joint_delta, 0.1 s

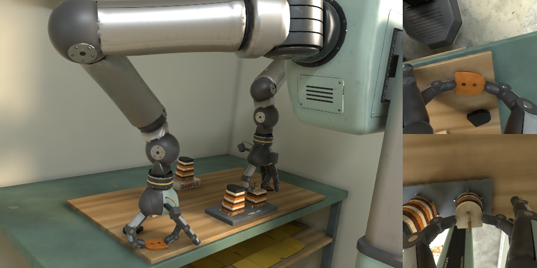R joints 95 23 -126 126 -60 -16 -82, 344 -120 74, 1 -2 -100, 0 -100 2, 40, tips 0 -32 130, 23 79 145, 0 27 131, -23 78 146. L joints 81 62 -124 125 -54 -27 38, 322 292 15, 1 -1 -100, 31 95 -1, 45, tips 0 33 130, 23 -98 133, 0 -30 130, -23 -99 132. Torso joints 808. Base. Camera -311 822 444, 69 -70 -18, -70 -71 10

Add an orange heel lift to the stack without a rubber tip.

R495499498497503495497485t500501500i500500500m500499500r500500500 L504504501505495501502484t500495498i500501501m500504499r500505504 B500500500
